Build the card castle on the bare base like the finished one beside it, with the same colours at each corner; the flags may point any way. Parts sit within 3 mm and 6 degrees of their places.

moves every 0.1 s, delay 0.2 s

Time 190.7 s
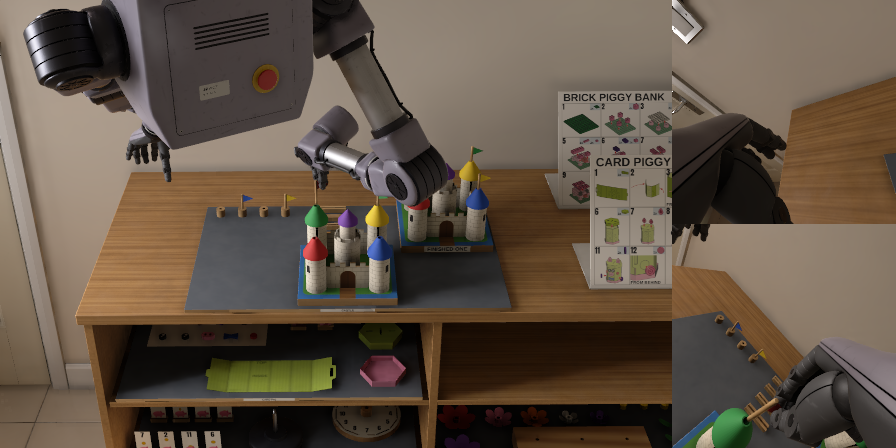C532 R484765717504600507476494597000t515542624i521554625m505553625r488543555l472540551e526707618 L386773755500600500549500413096t515512623i526395624m505394625r484394622l460398603e384678667

R500505500
R500505500
R500506500
R500506500
R500506500
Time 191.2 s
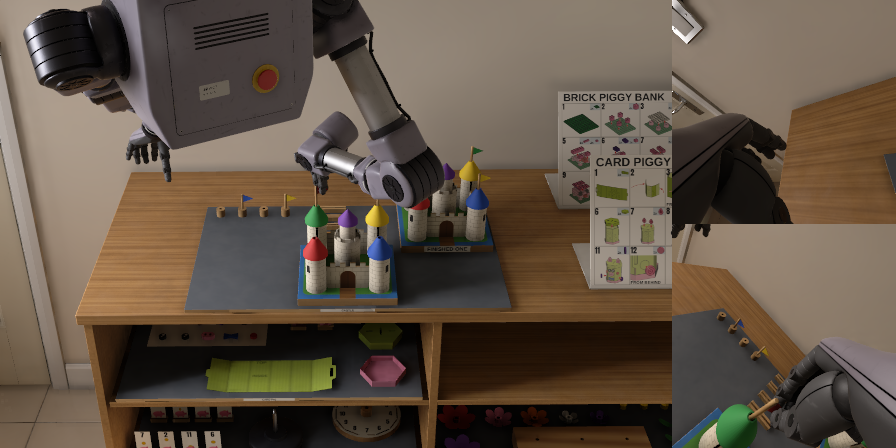C532 R484768716504600507476494597000t515542624i521554625m505553625r488543555l472540551e524708618 L386773755500600500549500413096t515512623i526395624m505394625r484394622l460398603e384678667

R500505500
R500503501
hold
hold
hold
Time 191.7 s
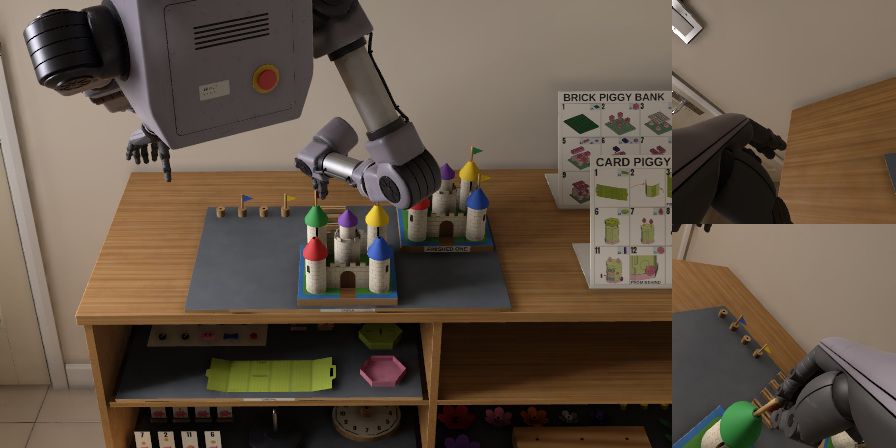C532 R484770716504600507476494597000t515542624i521554625m505553625r488543555l472540551e524708618 L386773755500600500549500413096t515512623i526395624m505394625r484394622l460398603e384678667

Rt501507497i500496498m500496498
R500499500t500501500i500499500m500499500
Rt500499500i500501500m500501500
Ri500501500
Ri500501500m500501500
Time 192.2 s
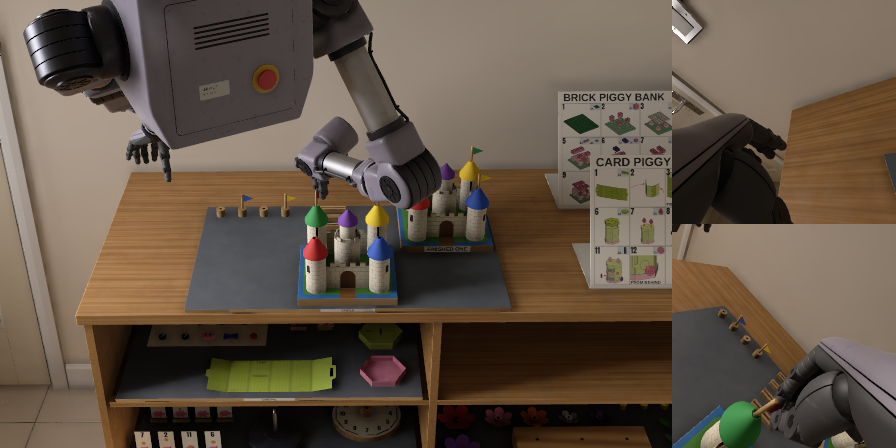C532 R484770717504600507476494597000t515540624i521554625m505553625r488543555l472540551e524708618 L386773755500600500549500413096t515512623i526395624m505394625r484394622l460398603e384678667

Rt500499500i500502500m500501500
Rt500496500i500505500m500505500
Rt500493500i501506500m500507500r500498504l500499504
Rr500497506l501498505
Ri500502500r500497507l501498507
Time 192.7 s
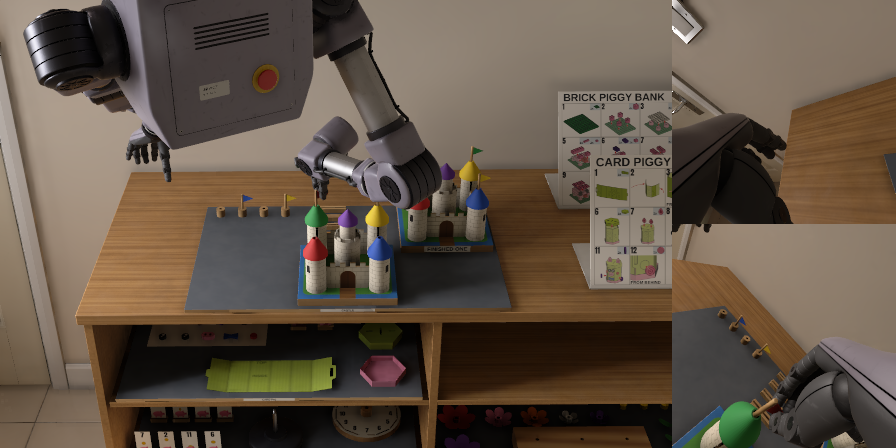C532 R484770717504600507476494597005t515537624i521558625m505557625r488543556l472540551e524708618 L386773755500600500549500413096t515512623i526395624m505394625r484394622l460398603e384678667

Rr500499506
R500496500r500500504l500500503
R500485500r500500503
R498479507499501500500l500500501
R492485524499503500500r500500501
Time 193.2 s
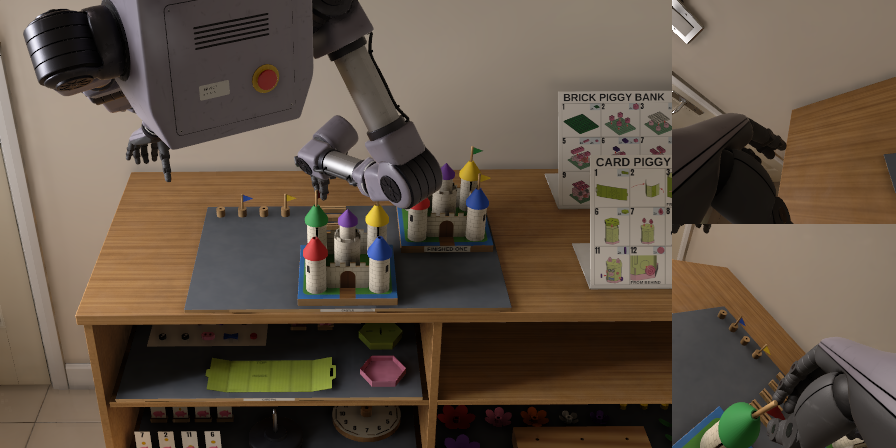C532 R484767716503600507476494597014t515533624i522561625m505561625r489540565l473538559e525708618 L386773755500600500549500413096t515512623i526395624m505394625r484394622l460398603e384678667

R486498539499506501500
R483514545498507501500
R484525544498507501500
R483530545499507501500
R483531545499507501500
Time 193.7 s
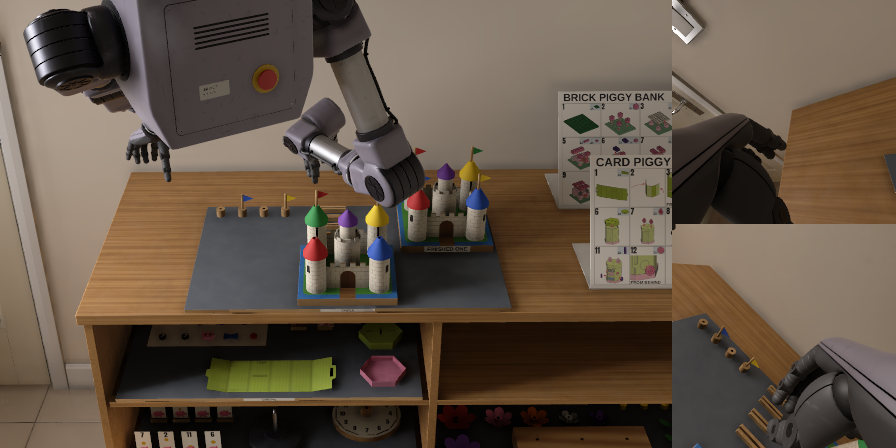C532 R479768733503600504484497599014t515533624i522561625m505561625r489540566l473538559e518715631 L386773755500600500549500413096t515512623i526395624m505394625r484394622l460398603e384678667

R483532545499506501500
R485531544499506501500
R485529542499506501500
R487525536500506501500
R490520527500505500500
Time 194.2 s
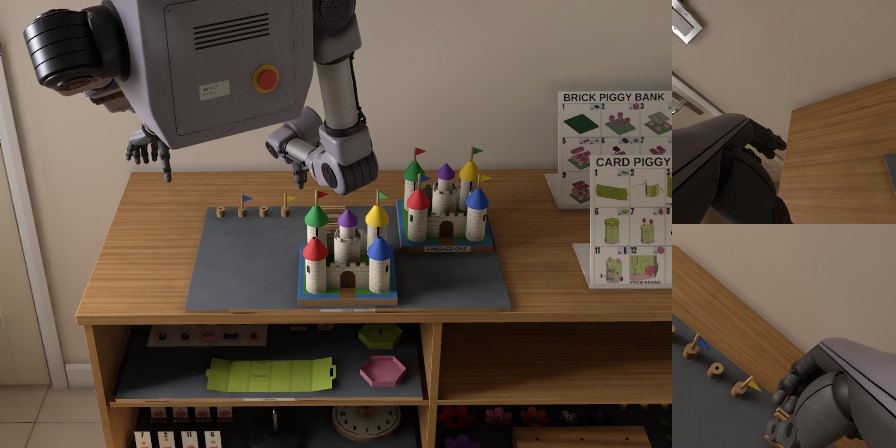C532 R470785757501600501496500600014t515533624i522561625m505561625r489540566l473538559e498721654 L386773755500600500549500413096t515512623i526395624m505394625r484394622l460398603e384678667

R494514518500503500500
R497507508
hold
hold
hold
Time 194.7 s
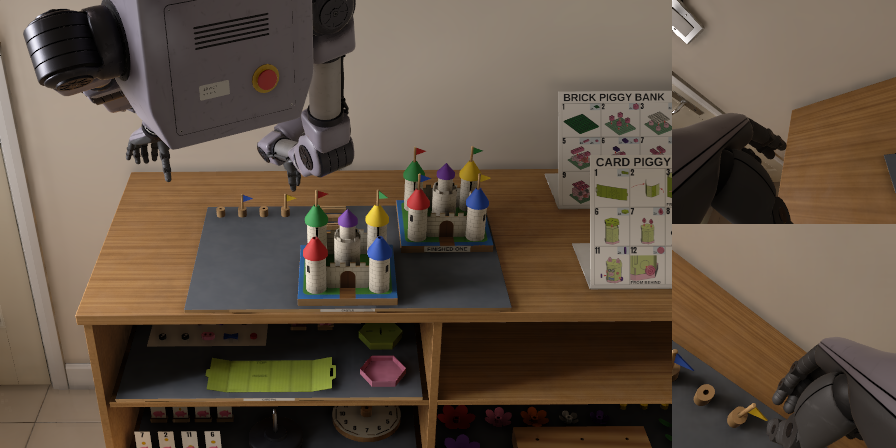C532 R466793768500600500502500600014t515533624i522561625m505561625r489540566l473538559e487719669 L386773755500600500549500413096t515512623i526395624m505394625r484394622l460398603e384678667

R497506503
R494512505500499500500
R493516505
R496518502500499500500
R499517501
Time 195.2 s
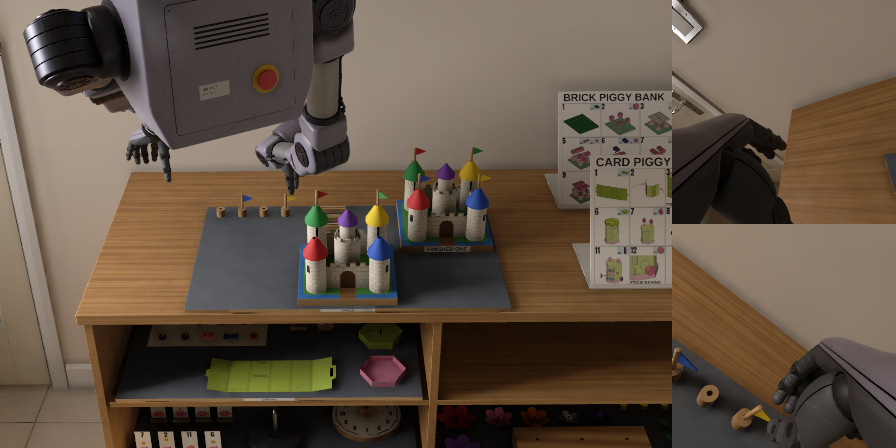C532 R465796769500600500502500600014t515533624i522561625m505561625r489540566l473538559e485719671 L386773755500600500549500413096t515512623i526395624m505394625r484394622l460398603e384678667

R500513501
R500507500
hold
R500500500
hold
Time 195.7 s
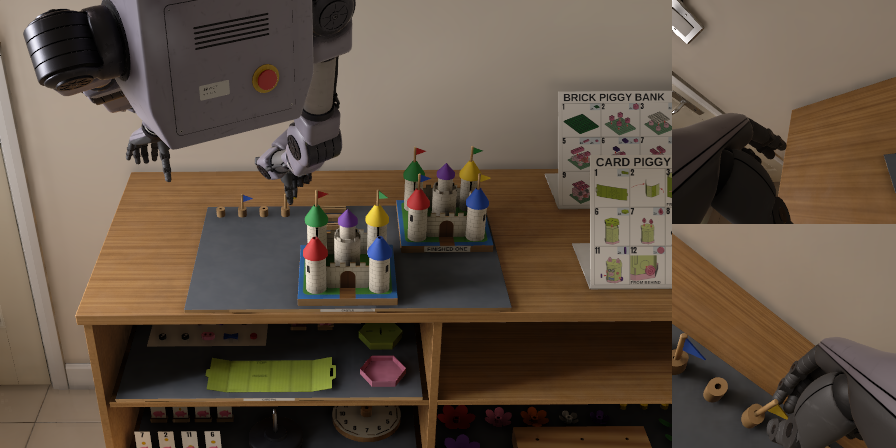C532 R464803770500600500501500600014t515533624i522561625m505561625r489540566l473538559e481717676 L386773755500600500549500413096t515512623i526395624m505394625r484394622l460398603e384678667

Rm500499500
Rt500504500i500497500m500495500
hold
Ri500496500m500495500
Rt500503500i500496500m500495500
Rt500503500i500496500m500495500
Rt500503500i500496500m500495500
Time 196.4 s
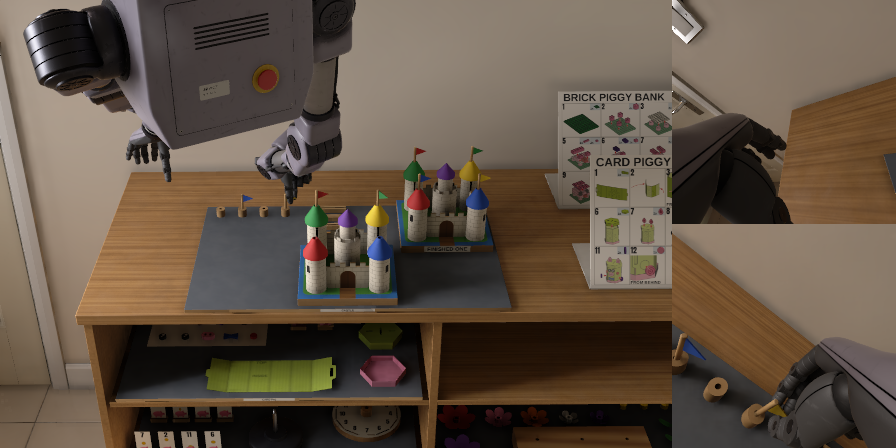C532 R464803770500600500501500600006t515536624i521558625m505556625r489540566l473538559e481717676 L386773755500600500549500413096t515512623i526395624m505394625r484394622l460398603e384678667

Rt500503500i500496500
Rt500499500i500496500m500499500
Rt501505498i500499499m500498498
Rt501511496i500497498m500495497r500500497l500500498
Rt502516494i500496497m500493496
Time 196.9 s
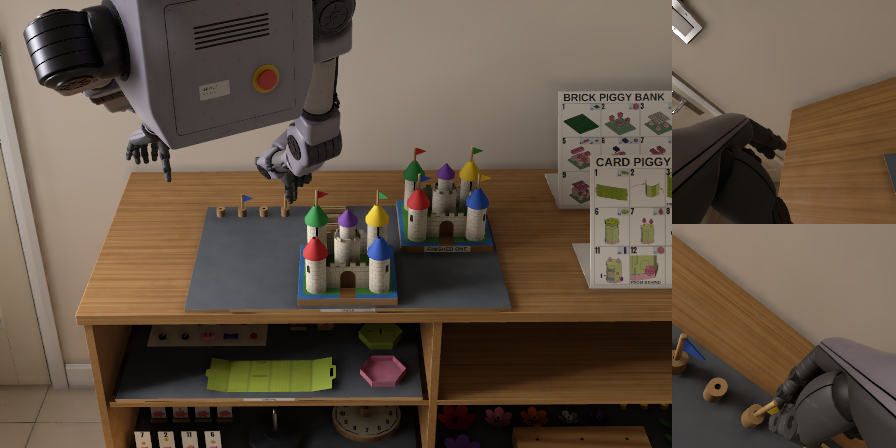C532 R464803770500600500501500600000t515537624i521553625m505551626r489540566l473538559e481717676 L386773755500600500549500413096t515512623i526395624m505394625r484394622l460398603e384678667

R500498500i500494498r500500497l500500497
R500487500r500500497
R501474499t501512496r500500497l500500498
R504462493r500500497l500500498
R508454484r500501497l500500498
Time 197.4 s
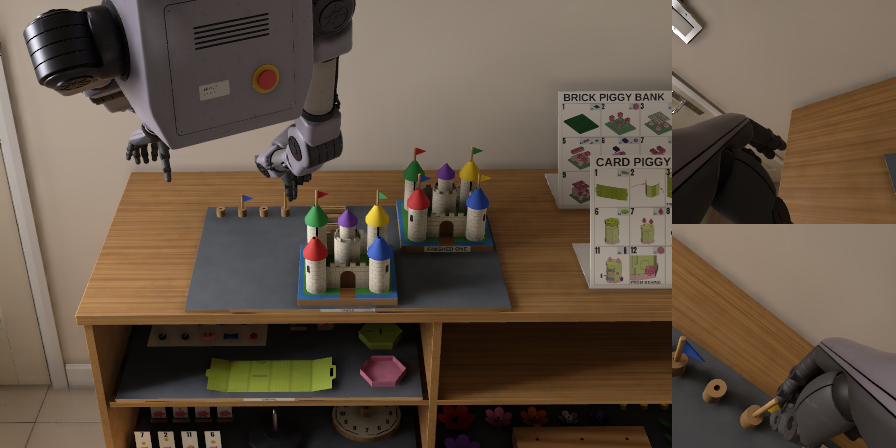C532 R464799770500600500501500600000t515541623i521554625m505551625r489540562l473538556e484718672 L386773755500600500549500413096t515512623i526395624m505394625r484394622l460398603e384678667

R514451473
R519455465r500501498l500501498
R522459460
R522461458i499493497r500501498l500501498
R522462459
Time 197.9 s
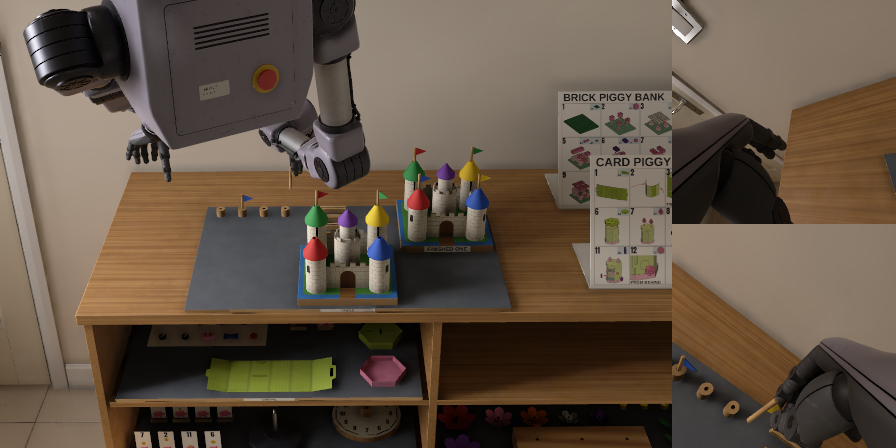C532 R469777759500600501501499600000t515541624i521554625m505551625r488541558l473538554e497721658 L386773755500600500549500413096t515512623i526395624m505394625r484394622l460398603e384678667

R520466462
R517473469r500501499l500501499
R512480478
R506490489
hold
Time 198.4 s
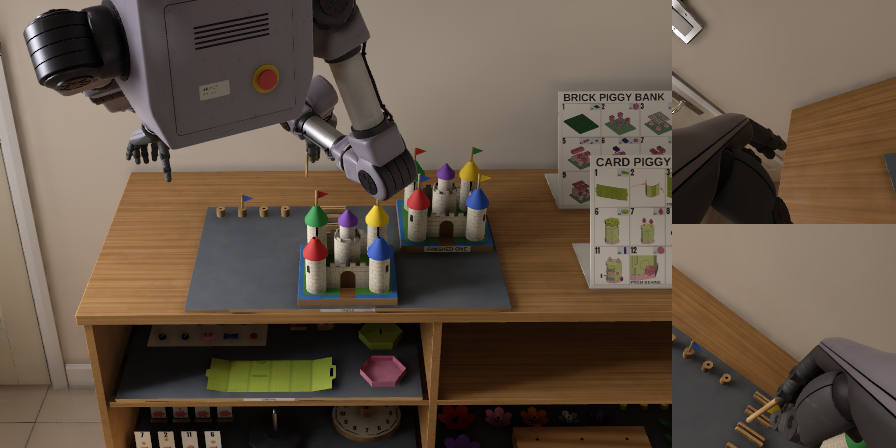C532 R480758738500600501501499600000t515540624i521553625m505551625r488542556l473539552e517716641 L386773755500600500549500413096t515512623i526395624m505394625r484394622l460398603e384678667

hold
hold
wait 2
B496499500
B484497500
B469493501
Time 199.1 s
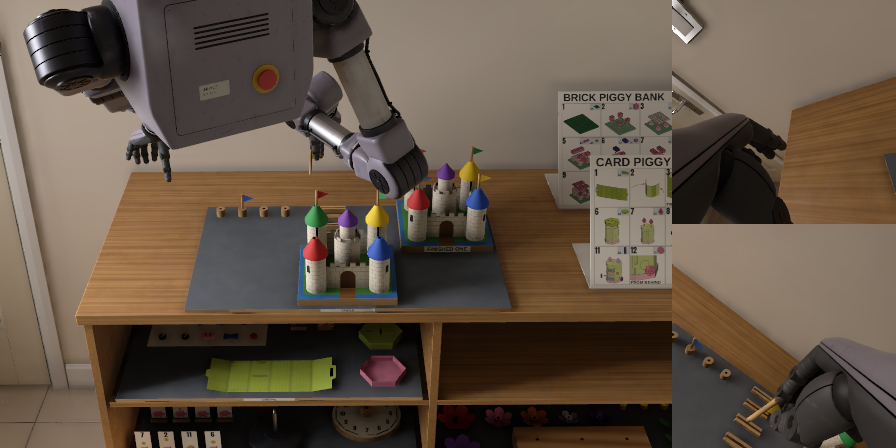C532 R481755736500600500501500600000t515540624i521553625m505551625r488543556l472540551e520715639 L386773755500600500549500413096t515512623i526395624m505394625r484394622l460398603e384678667

B456490501
B451488501
B453489500
B461491500
B476495501
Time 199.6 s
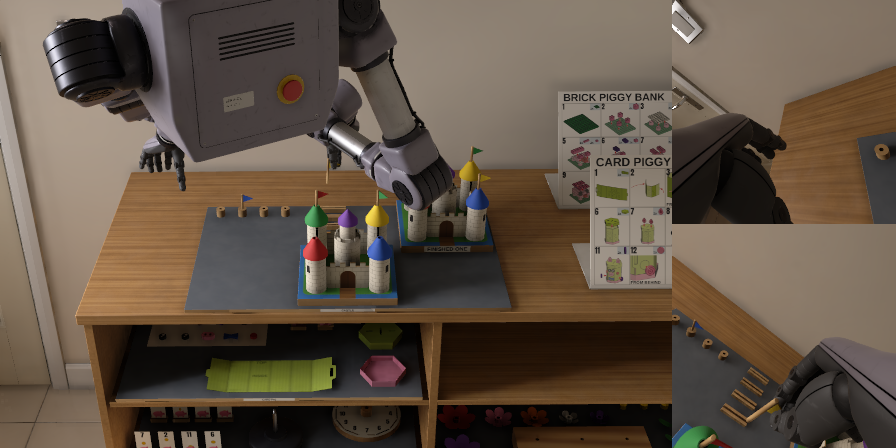C532 R495755721500600500501500600000t515540624i521553625m505551625r488543556l472540551e536715623 L400773740500600500550500413096t515512623i526395624m505394625r484394622l460398603e399678650

hold
hold
hold
hold
hold
